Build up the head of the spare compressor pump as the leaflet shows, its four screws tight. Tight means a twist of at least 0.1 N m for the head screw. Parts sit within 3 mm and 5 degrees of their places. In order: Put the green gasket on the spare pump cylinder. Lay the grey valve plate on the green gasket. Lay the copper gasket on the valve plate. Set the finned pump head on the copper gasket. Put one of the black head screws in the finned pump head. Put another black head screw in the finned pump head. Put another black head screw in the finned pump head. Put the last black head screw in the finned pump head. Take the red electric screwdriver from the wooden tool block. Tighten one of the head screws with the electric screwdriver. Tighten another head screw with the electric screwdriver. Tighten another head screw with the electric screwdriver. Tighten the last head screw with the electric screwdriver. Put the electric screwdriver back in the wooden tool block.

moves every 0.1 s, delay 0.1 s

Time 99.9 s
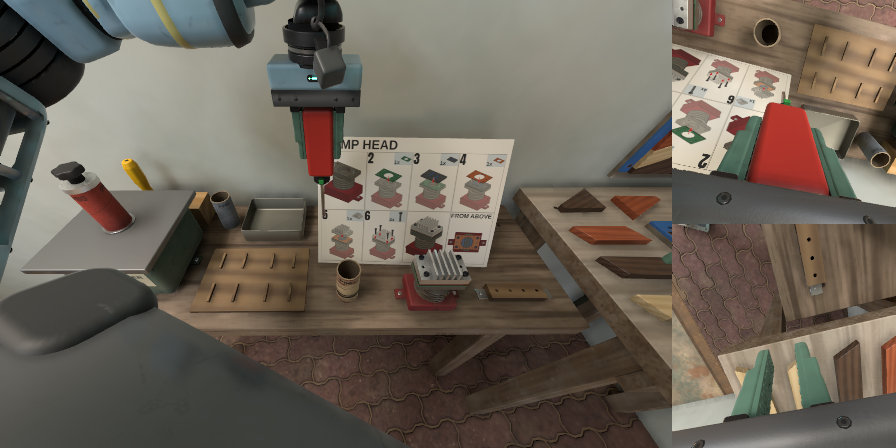C548 R630578297500600500502500600022e634541222 L503555335499600500400499502042e432512322 E524547

L552502481e547496501
L552504482e549497498
L552505482e549496494
L551504483
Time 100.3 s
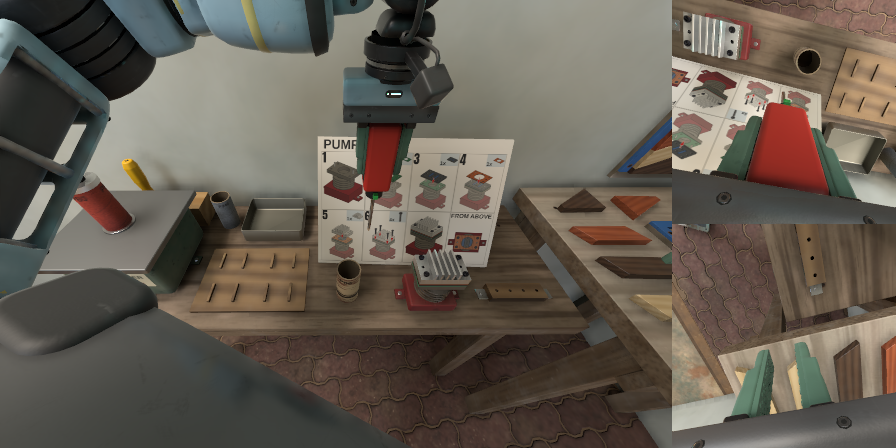C548 R630578297500600500502500600022e634541222 L528557326499600500400499502042e453510321 E524547

L546503484500500499500
L538503487
L524505492
L513508496
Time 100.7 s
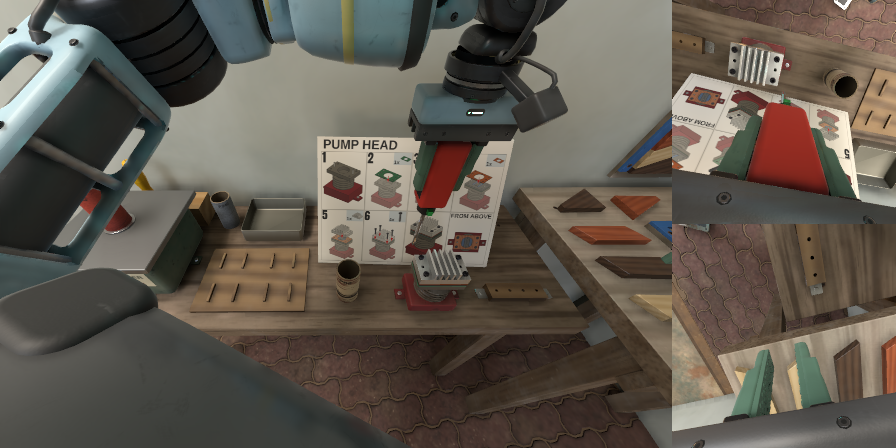C548 R630578297499600500502500600022e634541222 L545559321500600500400500502042e469511317 E524547

L505506499
hold
hold
hold
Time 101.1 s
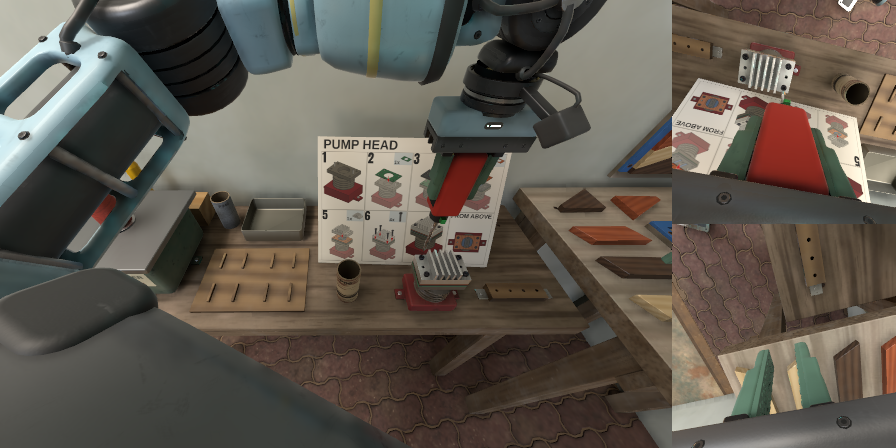C548 R630578297499600500502500600022e634541222 L546561321500600500400500502042e470512317 E524547

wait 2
L500504499
L500510499
L499513500
L499511500
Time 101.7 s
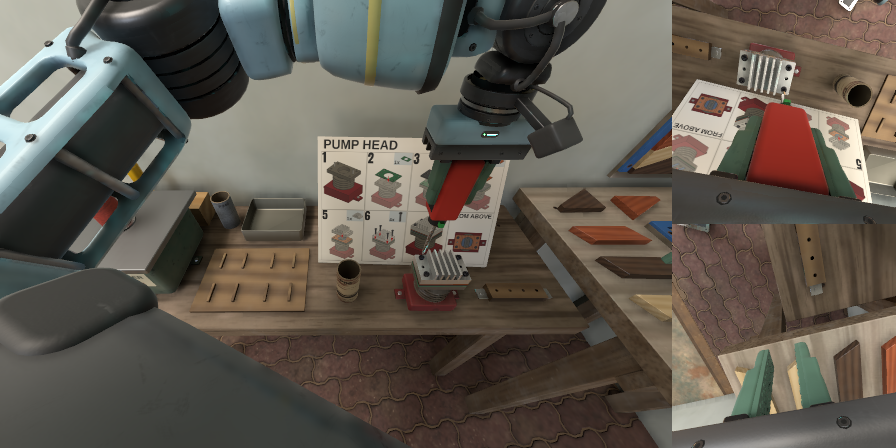C548 R630578297499600500502500600022e634541222 L546565320500600500400500502042e470514318 E524547

L500509499
L500508500
L500509501
hold
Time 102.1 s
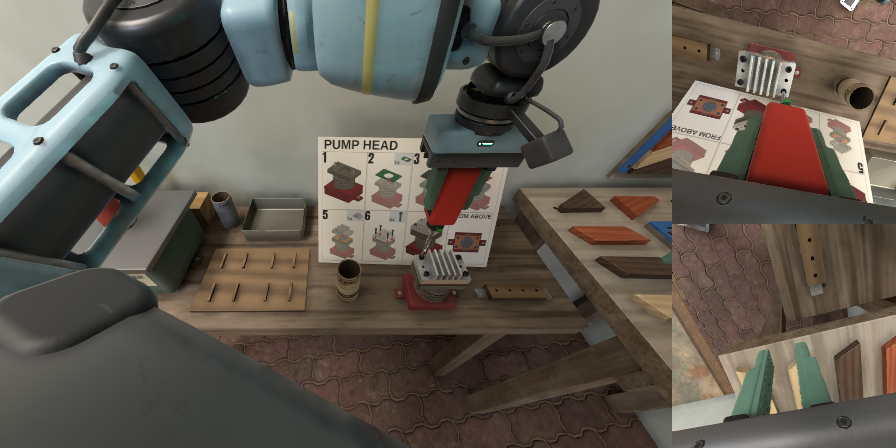C548 R630578297500600500502500600022e635541223 L546566320501600500400501502042e470515319 E524547

hold
hold
hold
L500508501
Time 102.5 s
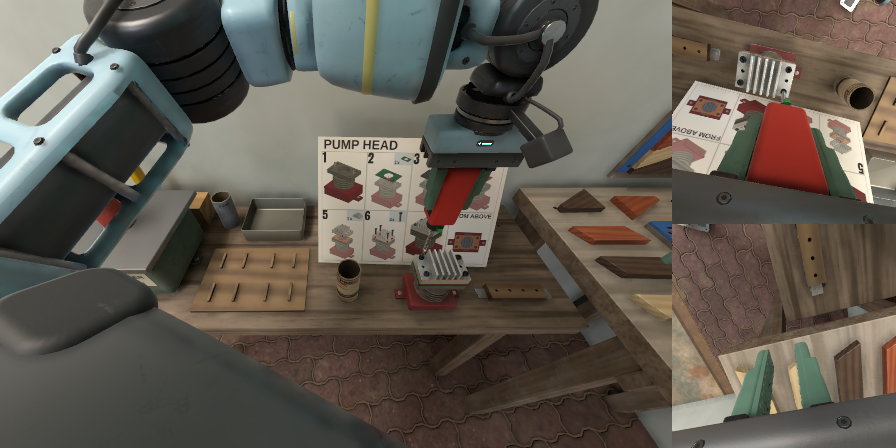C548 R630578297500600500502500600022e635541223 L546566320501600500400501502042e470515319 E524547

L500508501
hold
L500508501
hold
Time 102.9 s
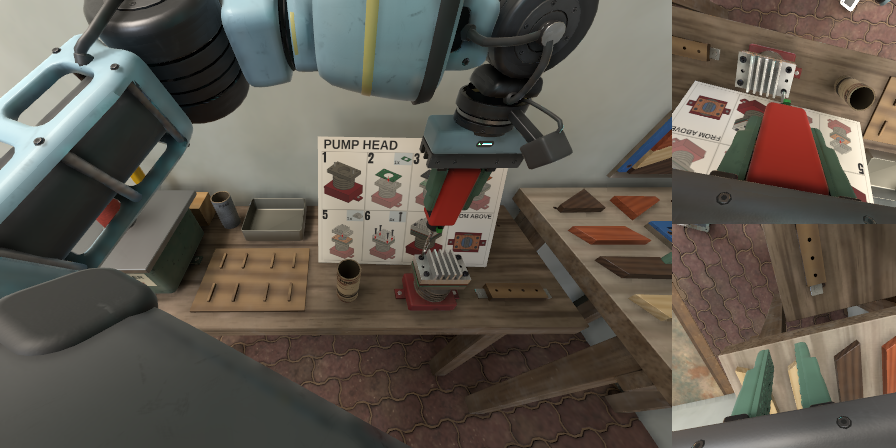C548 R630578297500600500502500600022e634541223 L546566320500600500400500502042e470515319 E524547

L500508501
L500508501
L500509501
hold
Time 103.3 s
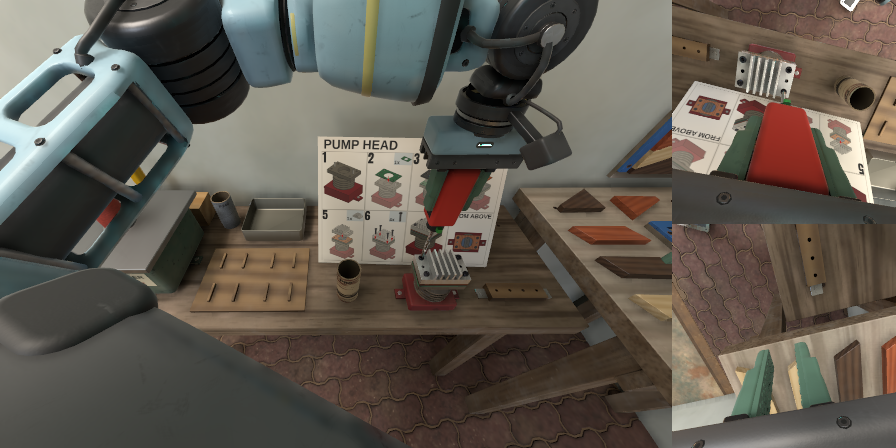C548 R630578297500600500502500600022e635541223 L546566320500600500400500502042e470515319 E524547

hold
hold
hold
hold
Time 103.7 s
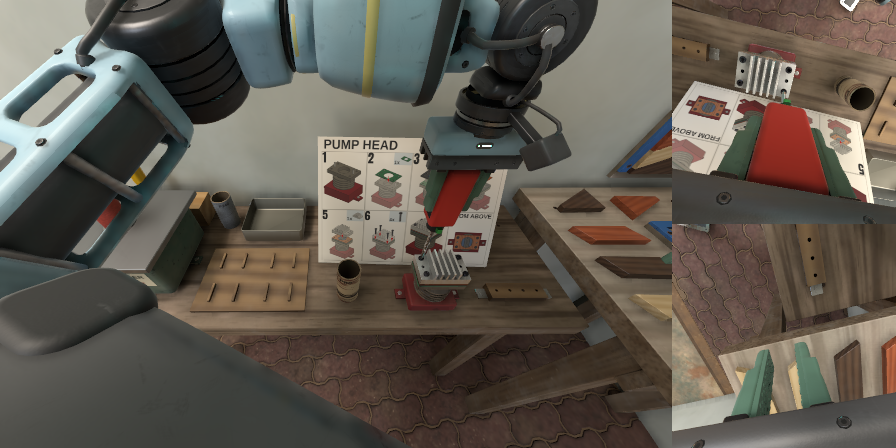C548 R630578297500600500502500600022e634541223 L546567320500600500400500502042e470515319 E524547

L500508501
L500509501
hold
hold
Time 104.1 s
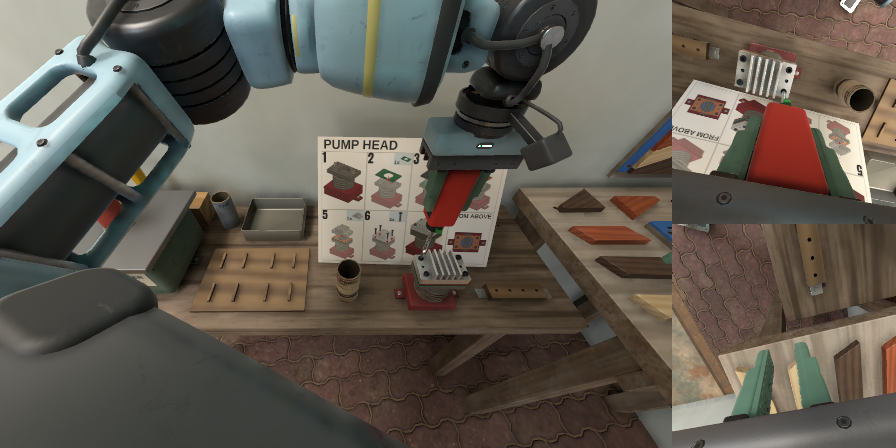C548 R630578297500600500502500600022e634541223 L546567320500600500400500500042e470515319 E524547

hold
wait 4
L500505501500499501500
L500500501500498501500
L499491501
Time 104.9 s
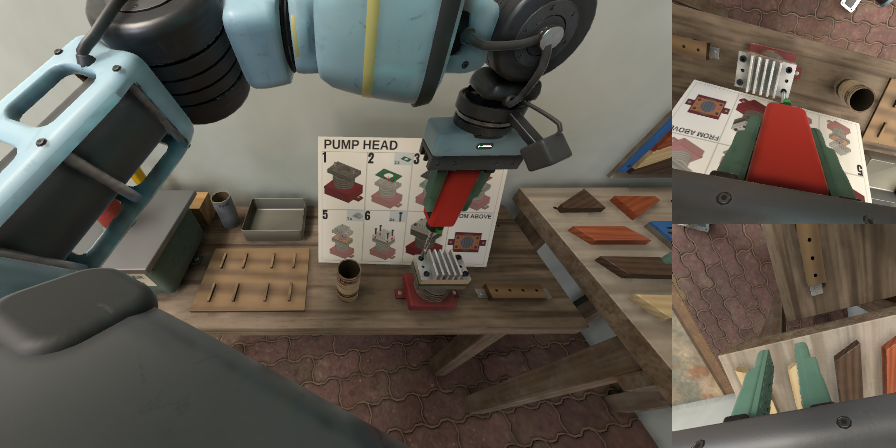C548 R630578297500600500502500600022e634541223 L546567320500600500400500500042e470515319 E524547

L500482500
L506478496
L514483491500501500500
L524491487500502500500
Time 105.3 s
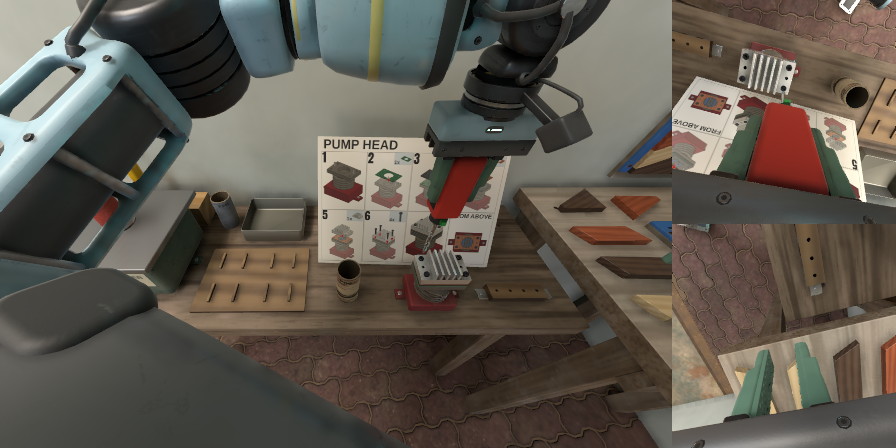C548 R630577297500600500502500600022e634541222 L549560319500600500400500499042e473512316 E524547

L531497484
L532500483500501500500
L528501485
L519504489501501499500
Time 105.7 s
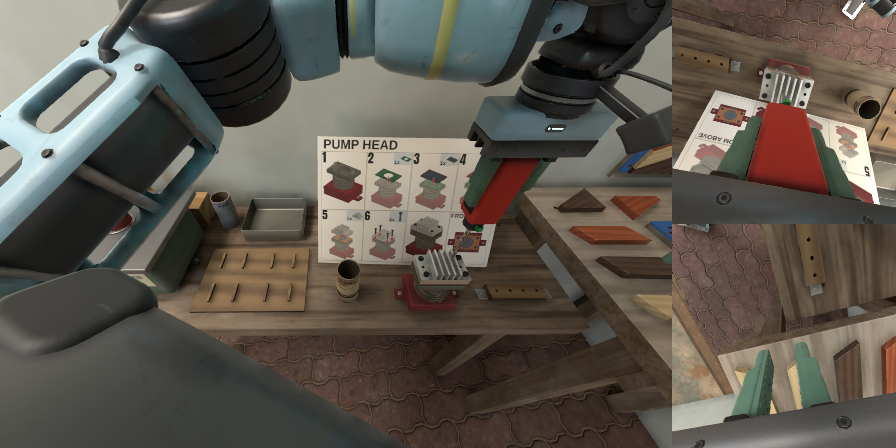C548 R630578297500600500502500600022e634541222 L562559312499600500400499501042e486513309 E524547

L510506494
L503505498
hold
L500499500
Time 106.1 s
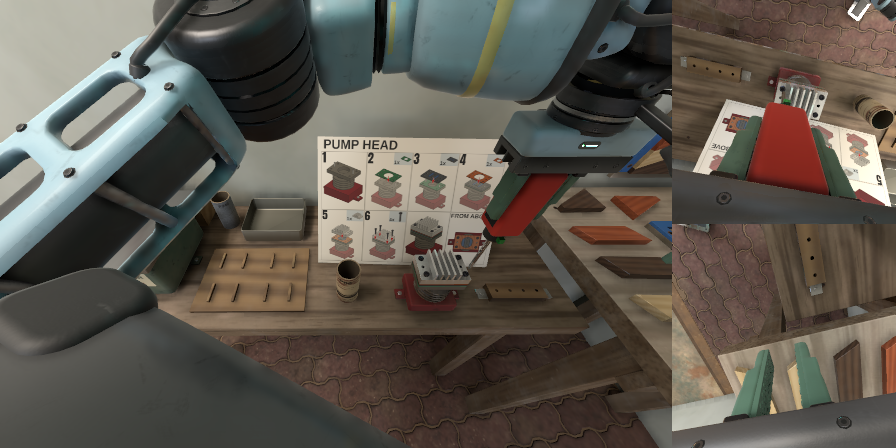C548 R630578297500600500502500600022e634541222 L564561310500600501400500502042e488514308 E524547

hold
L500500500
L500505501
L500510501
L501512500
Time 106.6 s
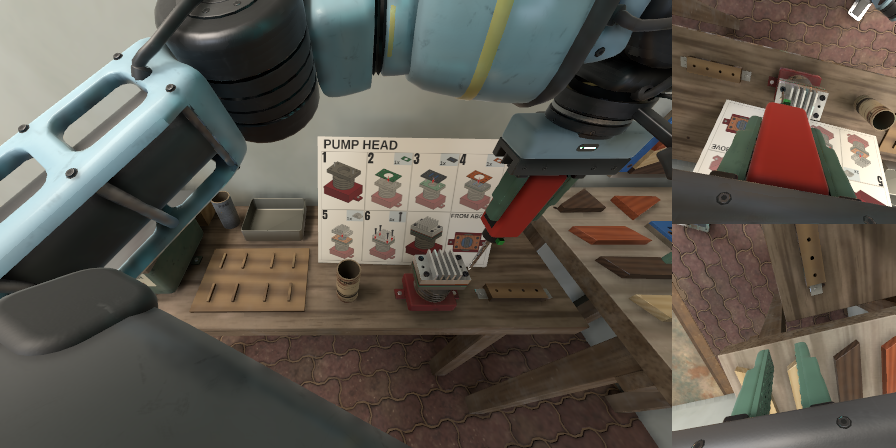C548 R630578297499600500502500600022e634541222 L564563311500600501400500502042e488515308 E524547

L501511500
L500509500
L500510501
L500510501
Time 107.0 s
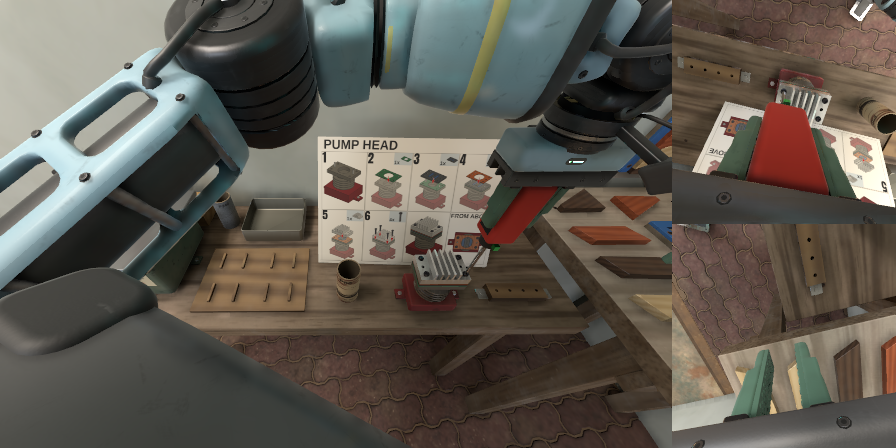C548 R630578297500600500502500600022e635541223 L565566311501600501400501502042e488517309 E524547

L500509501
hold
hold
L500508501
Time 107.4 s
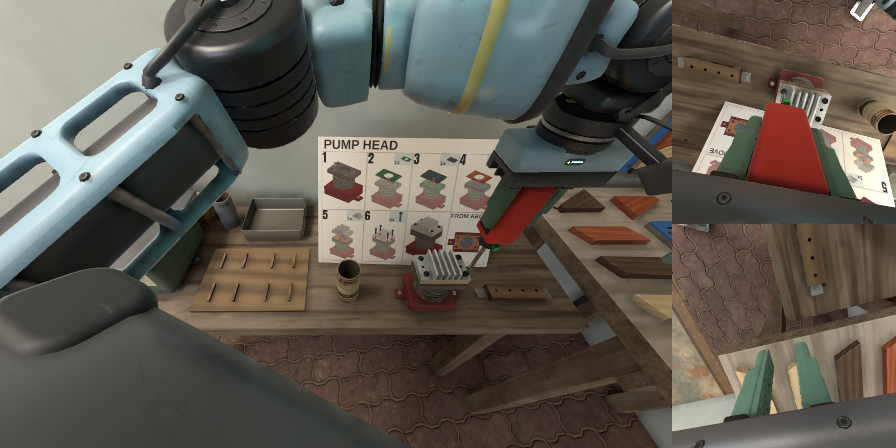C548 R630578297500600500502500600022e635541223 L565566311501600501400501502042e488517309 E524547

hold
hold
L500508501
hold
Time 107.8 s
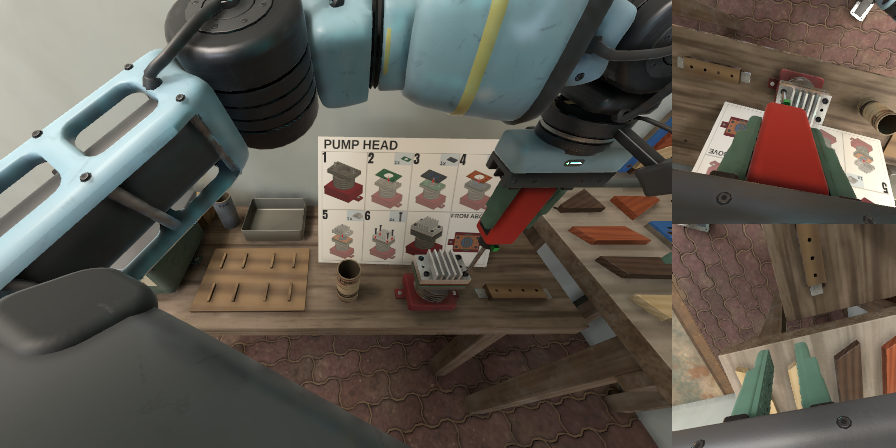C548 R630578297500600500502500600022e634541223 L565566311501600500400501502042e488517309 E524547

L500508501
hold
L500508501
L500509501
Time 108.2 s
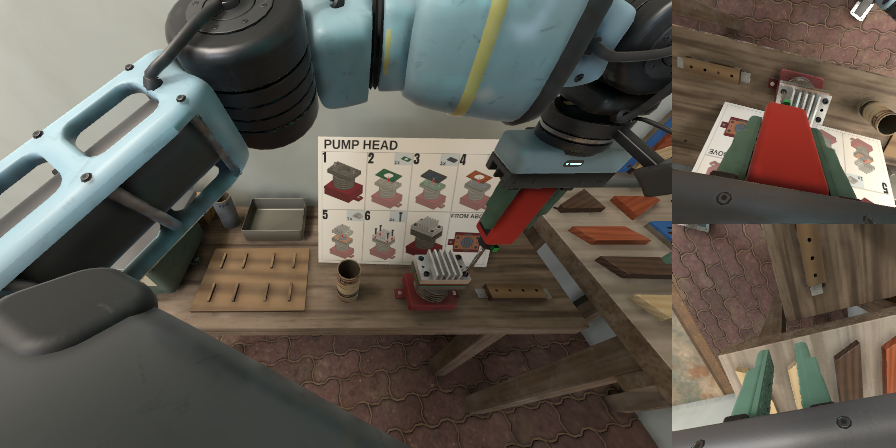C548 R630578297500600500502500600022e635541223 L565566311501600500400501502042e488517309 E524547

hold
L500508501
hold
L500508501
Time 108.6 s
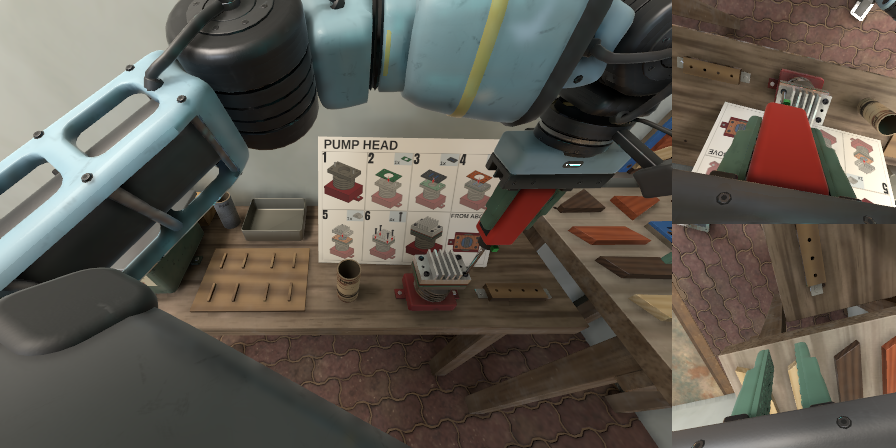C548 R630578297500600500502500600022e635541223 L565566311501600500400501502042e488517309 E524547

hold
L500508501
L500508501
L500508501
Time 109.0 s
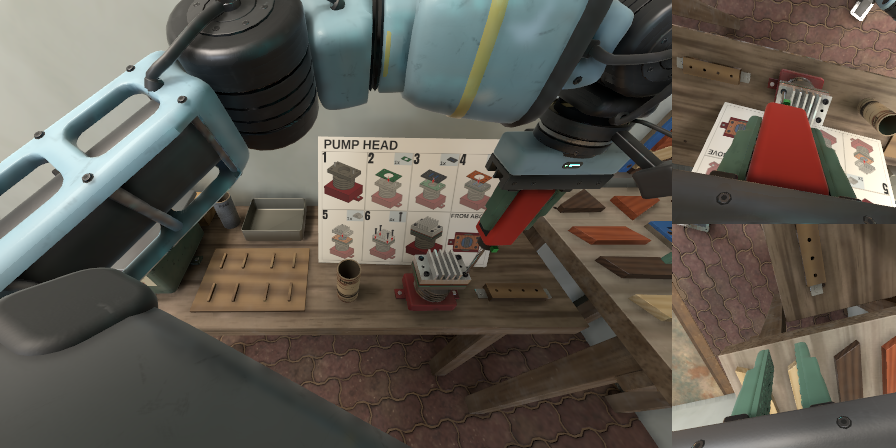C548 R630578297500600500502500600022e635541223 L565567311501600500400501502042e488517309 E524547

L500508501
hold
L500509501
hold
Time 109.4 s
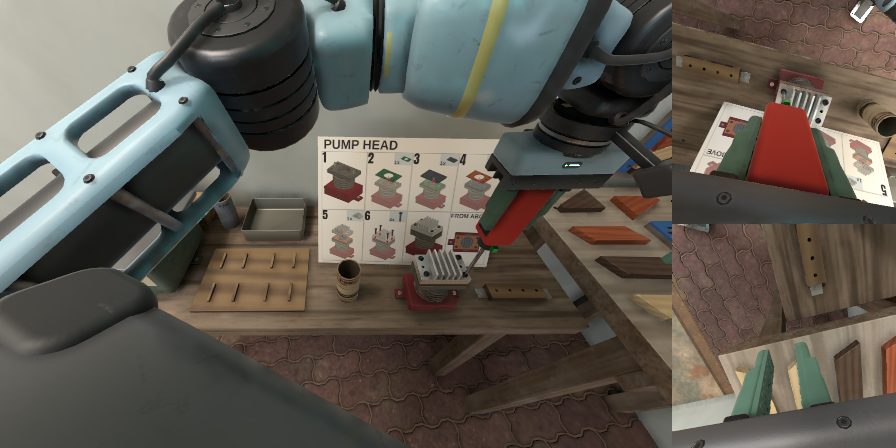C548 R630578297500600500502500600022e634541223 L565567311501600500400501500042e488517309 E524547

L500508501
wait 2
L500505501500500501500
L500501501500498501500
L500492500
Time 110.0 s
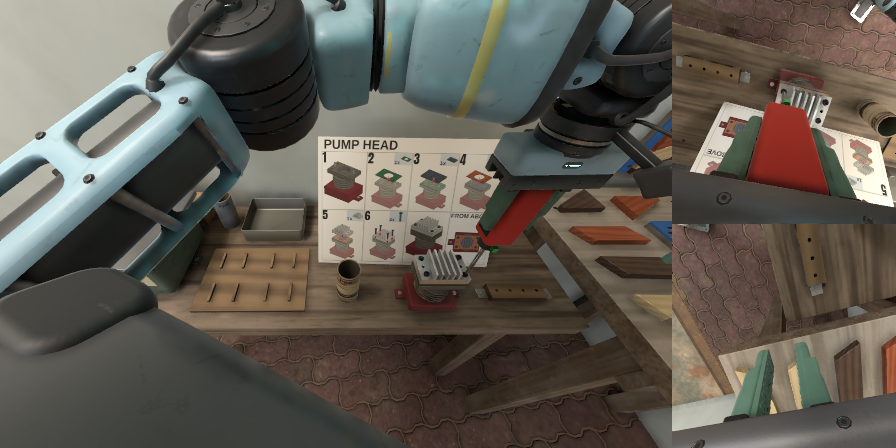C548 R630578297500600500502500600022e634541222 L565567311500600500400500499042e488517309 E524547

L499483501
L499479506500501500500
L500484511500502500500
L500492518500502500500
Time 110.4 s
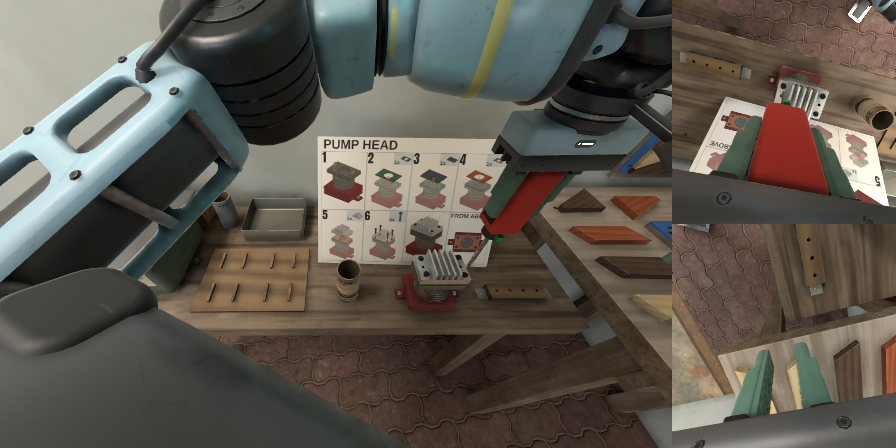C548 R630577297500600500502500600022e634541222 L565560313500600500400500500042e489515308 E524547

L500497521500502500500
L500503517
L500506510
L500505504
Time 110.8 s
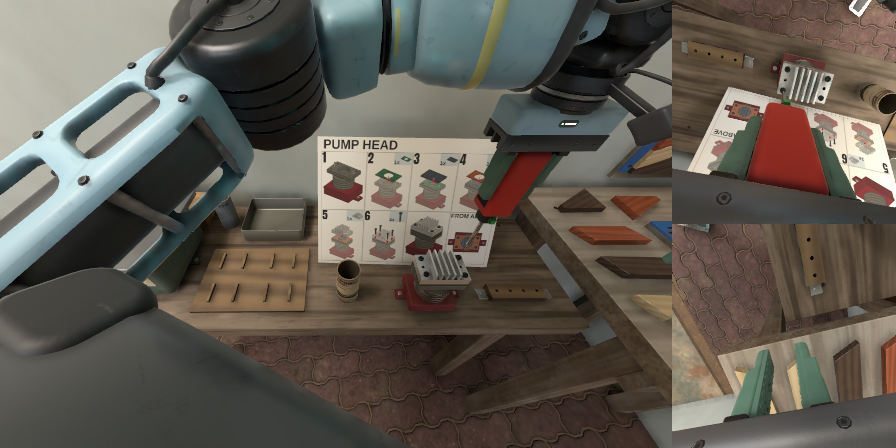C548 R630578297500600500502500600022e634541222 L565561320500600500400500502042e490517308 E524547

hold
hold
hold
L500502499
L500507500
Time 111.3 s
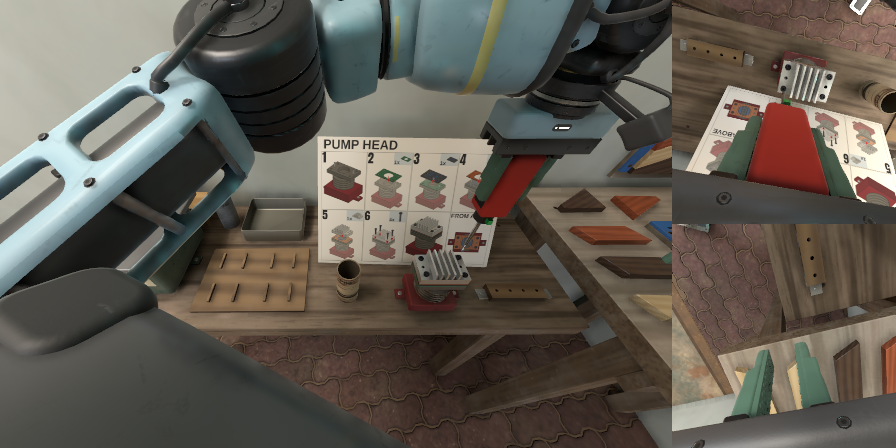C548 R630578297500600500502500600022e634541222 L565562320500600500400500502042e490517308 E524547

L500511500
L500512500
L500511500
L500509501
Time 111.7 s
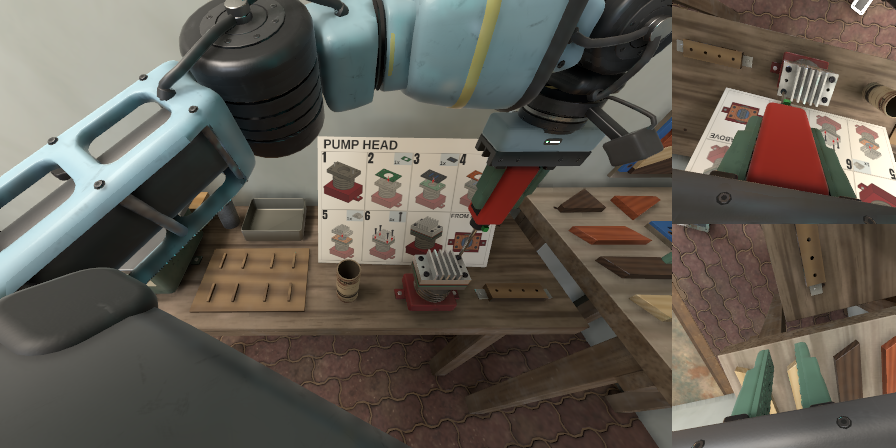C548 R630578297500600500502500600022e634541223 L565566321500600500400500502042e489519309 E524547

L500510501
L500509501
hold
hold
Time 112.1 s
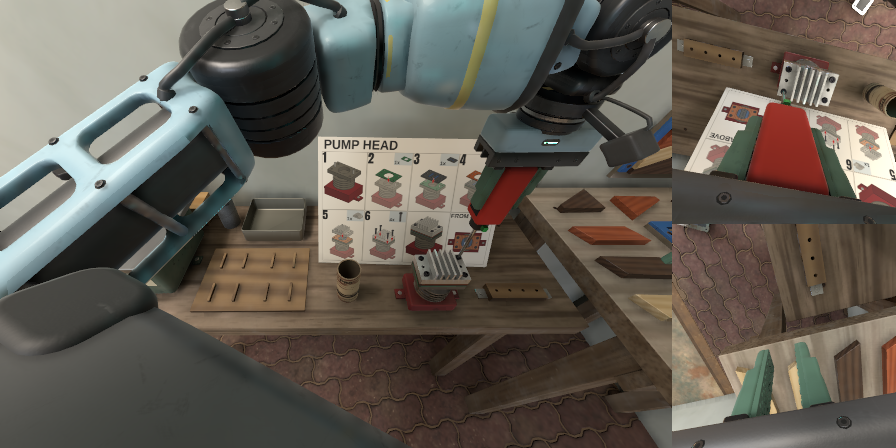C548 R630578297500600500502500600022e634541223 L565566321501600500400501501042e489519309 E524547

hold
hold
hold
L501509501
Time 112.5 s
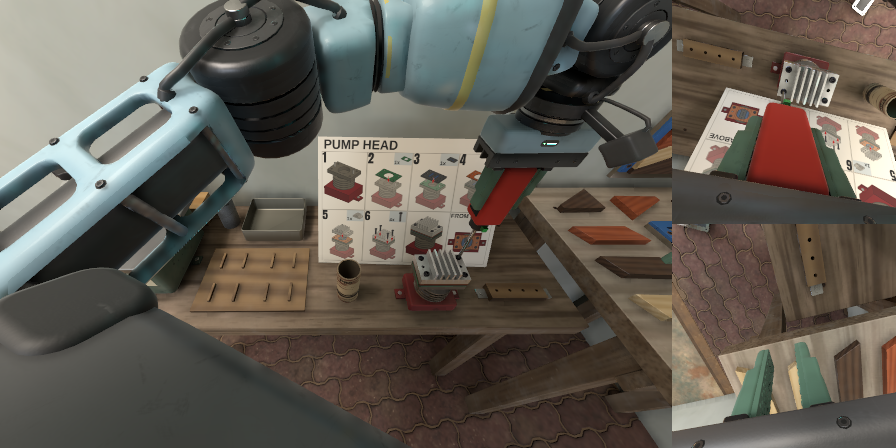C548 R630578297500600500502500600022e635541223 L565566321501600500400501501042e489519310 E524547

L501508501
hold
L500508501
hold
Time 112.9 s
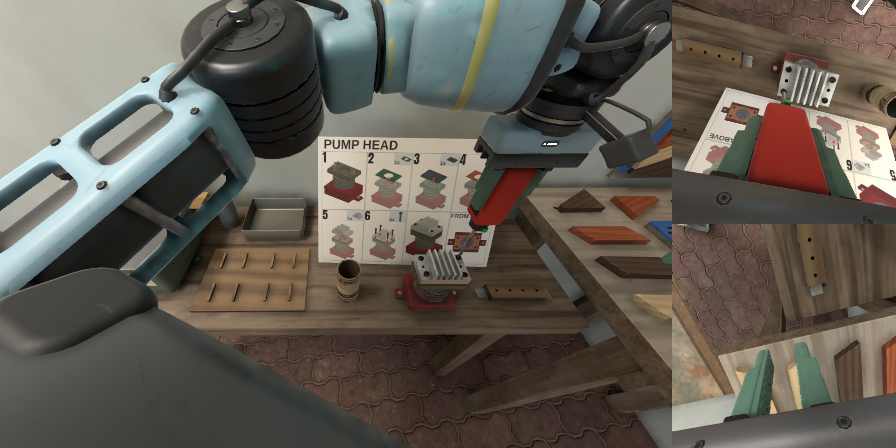C548 R630578297500600500502500600022e634541223 L565566321501600500400501502042e489519309 E524547

L500508501
hold
L500509500
hold
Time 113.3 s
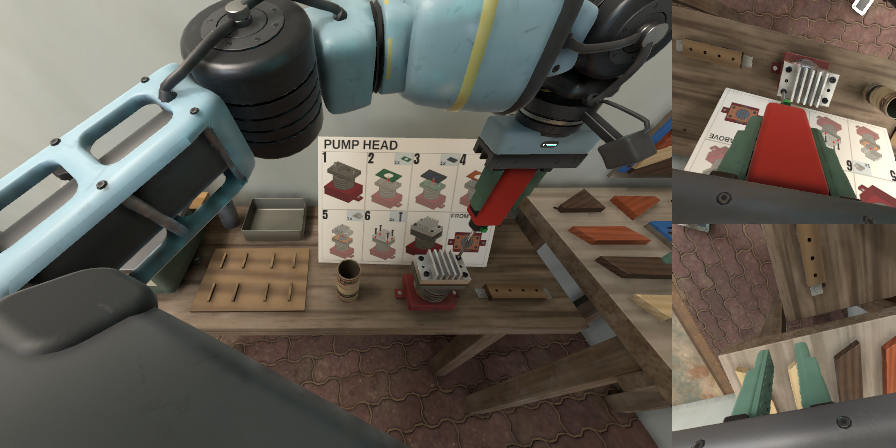C548 R630578297500600500502500600022e634541223 L565566321501600500400501501042e489519310 E524547

hold
hold
hold
L500508501
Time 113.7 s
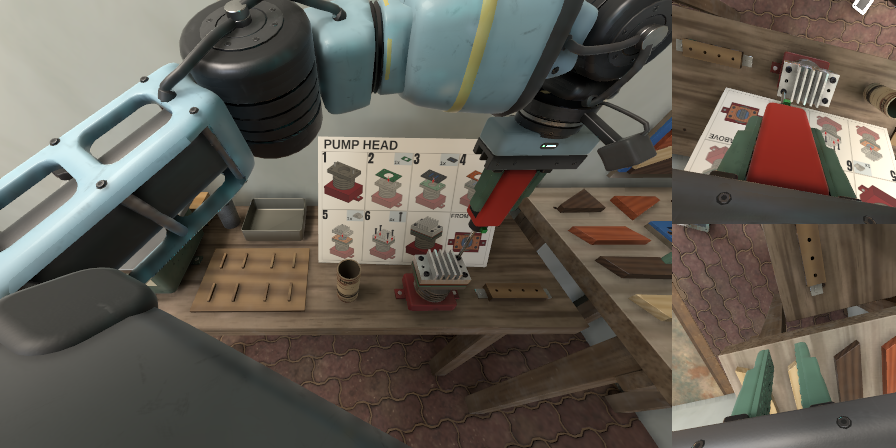C548 R630578297500600500502500600022e634541223 L565567320501600500400501502042e489519310 E524547

L500508501
hold
L500509501
hold
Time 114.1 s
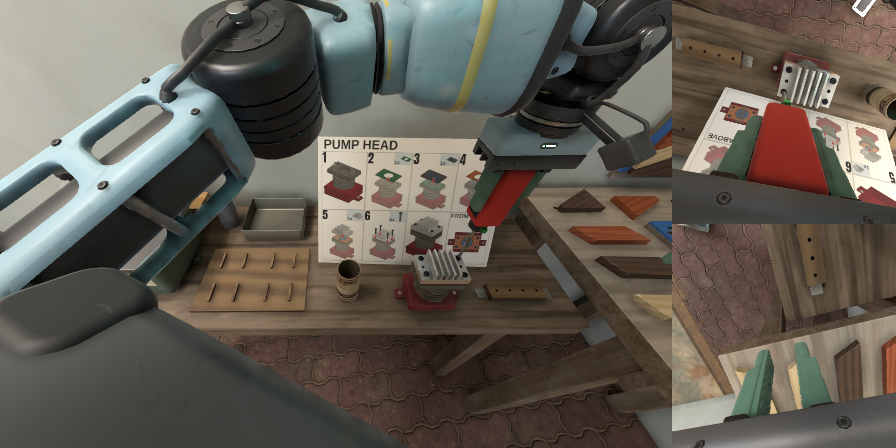C548 R630578297500600500502500600022e634541223 L565567321501600500400501500042e489520310 E524547

hold
hold
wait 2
L500505501500500501500
L500501501500498501500
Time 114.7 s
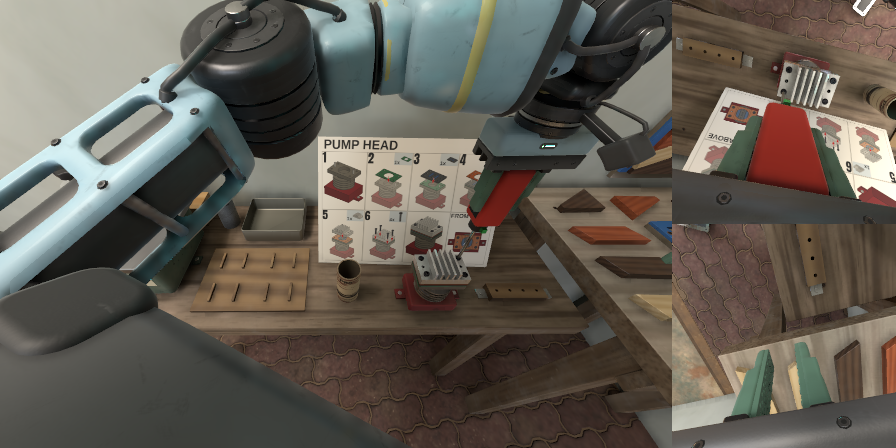C548 R630578297500600500502500600022e634541223 L565567321501600500400501500042e489519310 E524547

L500491500
L499482499
L493478496500501500500
L486484492500501500500
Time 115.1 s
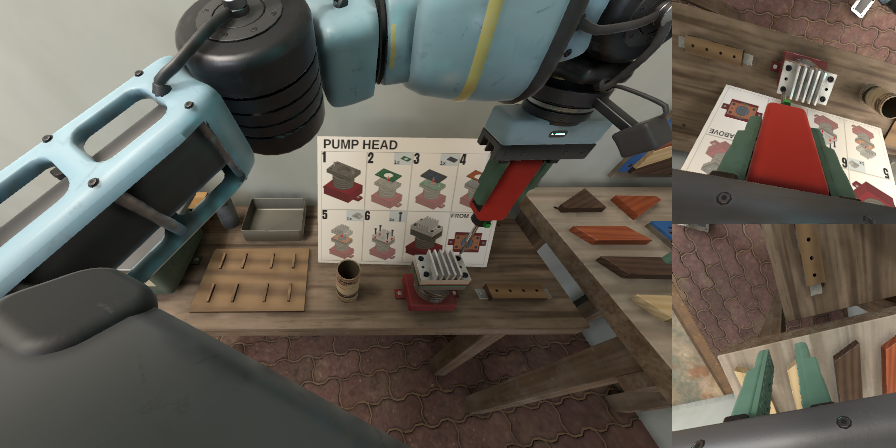C548 R630578297499600500502500600022e634541222 L564561320500600500400500499042e489517309 E524547

L476491489500501500500
L469497485500502500500
L468499484
L471500485
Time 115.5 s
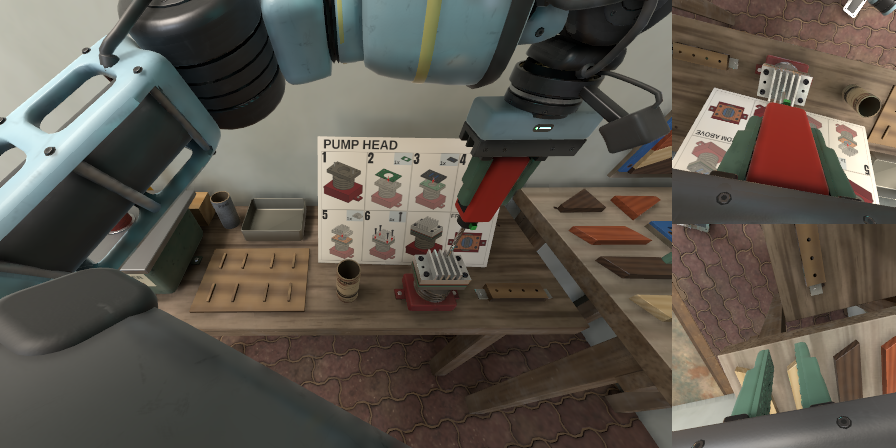C548 R630578297499600500502500600022e634541222 L552559314500600500400500501042e476513315 E524547

L480503490500501501500
L489506495
L496505498
hold
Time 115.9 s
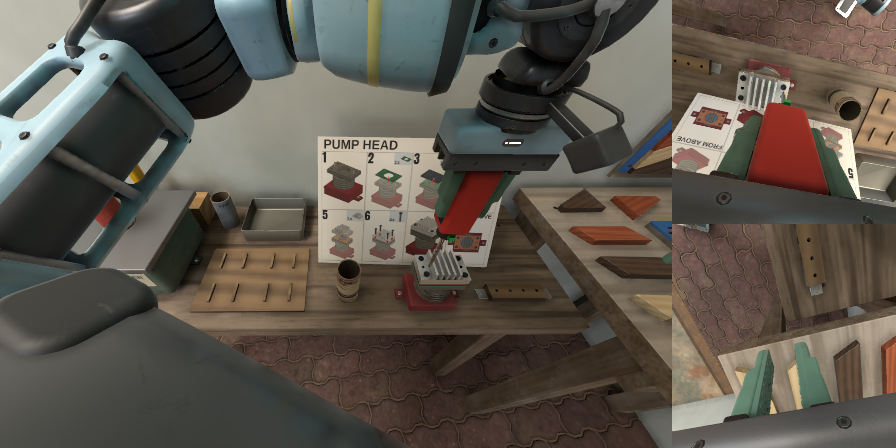C548 R630578297499600500502500600022e634541222 L546561311500600500400500502042e470513317 E524547

hold
hold
L500502500
L500508500
L500513500
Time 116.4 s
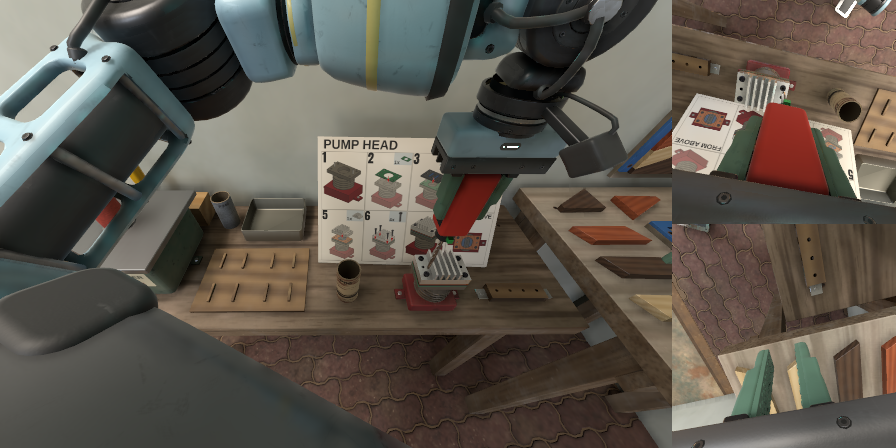C548 R630578297500600500502500600022e634541222 L546563311499600500400499502042e471514318 E524547

L500513500
L501511499
L501511500
hold
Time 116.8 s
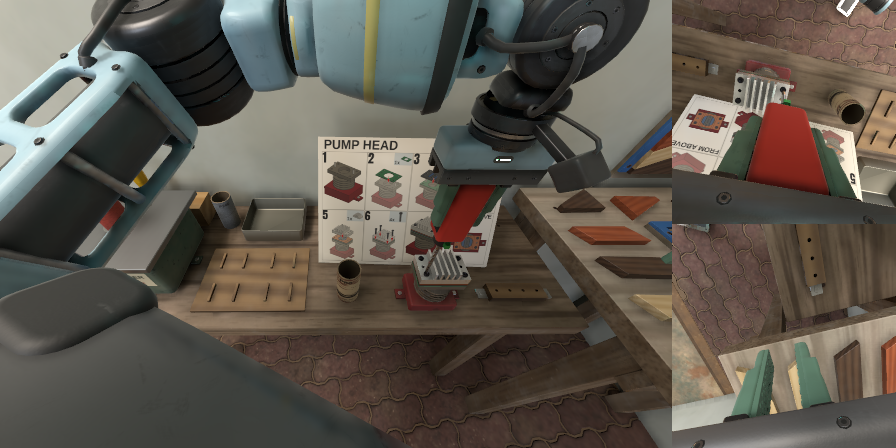C548 R630578297500600500502500600022e635541223 L547565311500600501400500502042e471515319 E524547

L500510500
L499509500
R500500501
hold
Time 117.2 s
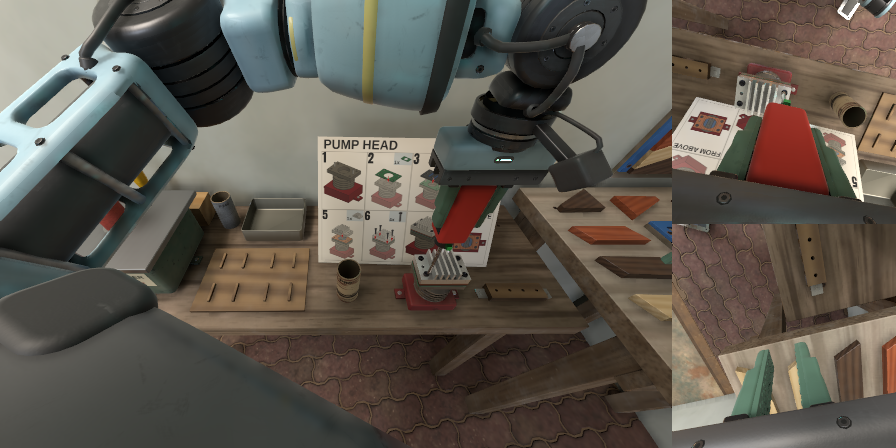C548 R630578297500600500502500600022e635541223 L546565311500600499400500502042e471516319 E524547

hold
L501508501
hold
hold
